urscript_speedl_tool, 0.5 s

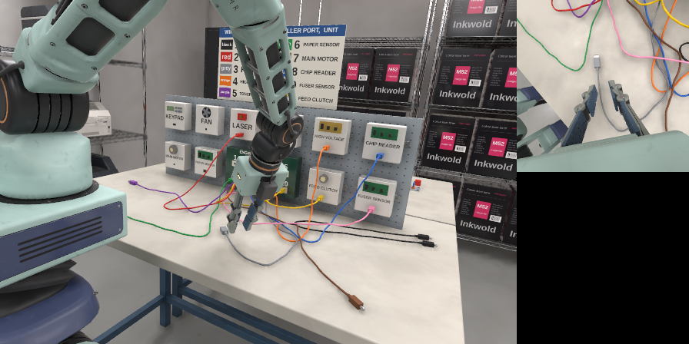R -21 308 724, -23 89 40, 87 0 49, 29. Base. Camera 369, 2 24 97, 100 -7 0

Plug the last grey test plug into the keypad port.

speedl(in_tool([0.113, 0.000, 0.050, 0.02, 0.54, -0.03]), a=5)
rq_move(201)
set_base([0.000, 0.000, 0.000])
